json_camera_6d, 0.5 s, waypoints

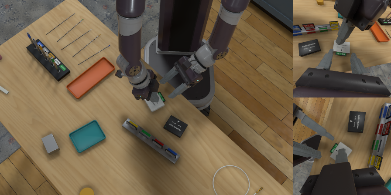R 27 3 1224, 36 47 81, -28 88 -39, 0. L 77 -34 1235, -69 59 42, -45 -81 38, 55. Camera 1170, 0 -41 -91
{"right": {"position": [0.027, 0.003, 1.224], "rotation": [0.892, 0.084, -0.443, -0.278, 0.877, -0.393], "gripper": 0.000}, "left": {"position": [0.077, -0.034, 1.235], "rotation": [-0.564, -0.069, -0.823, -0.452, -0.808, 0.378], "gripper": 0.055}}

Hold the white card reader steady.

{"right": {"position": [0.027, 0.003, 1.224], "rotation": [0.892, 0.084, -0.444, -0.278, 0.877, -0.393], "gripper": 0.000}, "left": {"position": [0.072, -0.028, 1.245], "rotation": [-0.535, -0.055, -0.843, -0.474, -0.807, 0.353], "gripper": 0.055}}
